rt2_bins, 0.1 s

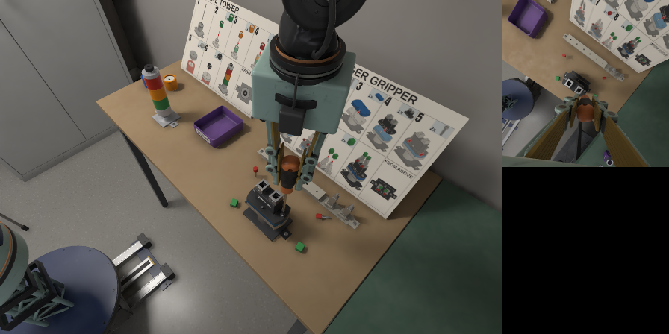R 691 -544 244, 0 -2 -100, 47 -88 2, 31. Base. Camera 428 -722 687, 40 44 -80, 73 -69 -1

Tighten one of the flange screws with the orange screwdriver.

0 128 128 128 127 128 159 255 128 128 128
